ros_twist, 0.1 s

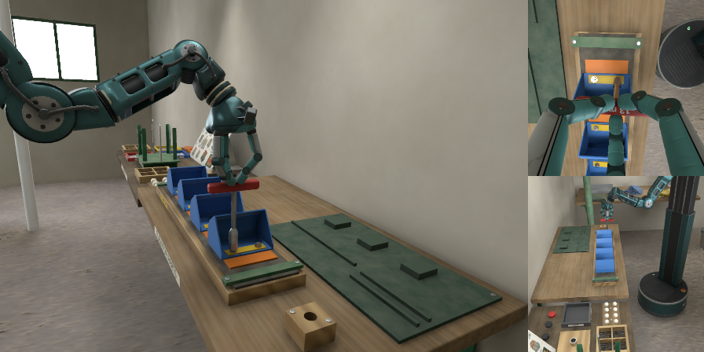R 448 -343 1060, -7 -14 -99, -34 93 -11, 14, tips 0 -11 149, 10 6 149, -21 12 153. Base. Camera -144 -627 1242, 90 34 -26, 36 -93 4

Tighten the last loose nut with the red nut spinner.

twist: {linear: {x: 0.002, y: -0.001, z: -0.012}, angular: {x: 0.00, y: 0.00, z: 0.00}}
gripper: {position: 0.000}
thumb: {thumb_x: 0.000, thumb_y: -0.015, thumb_z: 0.000}
index: {index_x: 0.015, index_y: 0.005, index_z: 0.005}
middle: {middle_x: -0.015, middle_y: 0.010, middle_z: 0.005}
cmd_vel: {linear: {x: 0.000, y: 0.000}, angular: {z: 0.00}}
